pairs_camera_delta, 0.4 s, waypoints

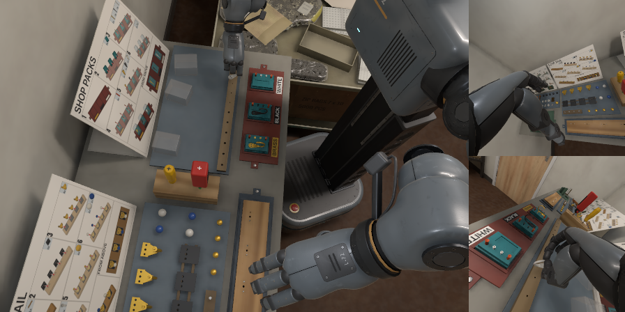R 7 -289 1220, -4 42 91, -6 90 -42, 0, tips 17 38 107, 24 50 109, 6 44 66, -13 41 59. L 89 155 525, -6 36 93, 94 -30 17, 96, tips 17 13 122, 29 -106 123, 6 -107 125, -18 -107 121. Base. Camera 1097, 6 -36 -93

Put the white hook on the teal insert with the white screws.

R: position x=+54 y=+8 z=-10 rotation rx=-3.2 ry=+6.8 rz=+14.1 thumb thumb_x=+1 thumb_y=+3 thumb_z=-2 index index_x=+0 index_y=-3 index_z=-1 middle middle_x=+0 middle_y=+0 middle_z=+0 ring ring_x=+0 ring_y=+0 ring_z=+0 | L: position x=+0 y=+0 z=+0 rotation rx=+0.0 ry=+0.0 rz=+0.0 | base forward=+0 left=+0 turn_left=+0.0
